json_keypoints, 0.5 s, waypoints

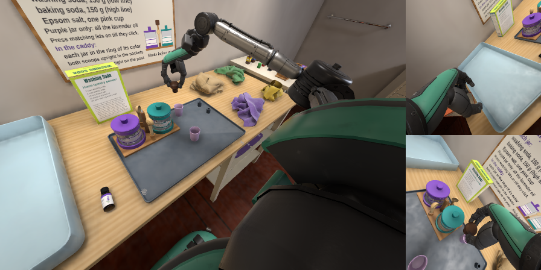R 554 -333 220, 0 0 -100, 87 50 0, 28, tips 15 25 124, 24 68 126, 6 67 125, -10 43 56, -22 42 51. L 406 386 299, -1 -1 -100, -97 26 1, 29, tips 15 -17 124, 15 -78 125, 6 -44 74, -10 -40 66, -22 -39 59. Base. Head -42 42. Camera 115 -56 495, 46 -50 -73, -66 -74 8
{"right": {"points": [553.7, -333.6, 340.4, 533.2, -345.3, 220.3, 574.5, -321.6, 220.4], "thumb": [15.2, 25.0, 124.4], "index": [23.7, 67.7, 125.9], "middle": [5.6, 67.5, 125.0], "ring": [-9.9, 43.4, 55.7], "little": [-21.7, 41.8, 50.8]}, "left": {"points": [407.7, 387.1, 418.6, 382.6, 392.1, 298.8, 430.1, 379.3, 298.4], "thumb": [14.8, -16.5, 124.1], "index": [15.0, -77.5, 124.8], "middle": [6.1, -43.7, 74.0], "ring": [-9.7, -40.4, 65.7], "little": [-21.6, -39.5, 59.5]}, "base": [0.0, 0.0, 0.000], "head": [-0.733, 0.734]}

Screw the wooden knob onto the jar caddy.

{"right": {"points": [566.9, -266.0, 344.2, 562.1, -282.4, 224.2, 571.1, -249.8, 224.2], "thumb": [17.6, 45.4, 118.3], "index": [22.0, 55.5, 122.7], "middle": [5.6, 59.4, 121.9], "ring": [-10.0, 43.6, 55.5], "little": [-21.3, 41.9, 50.7]}, "left": {"points": [408.0, 386.7, 418.2, 383.7, 392.4, 298.3, 430.9, 379.7, 298.1], "thumb": [14.9, -16.6, 124.1], "index": [15.0, -77.7, 124.8], "middle": [6.1, -43.8, 74.1], "ring": [-9.7, -40.4, 65.8], "little": [-21.5, -39.4, 59.3]}, "base": [-0.3, 0.5, 0.000]}
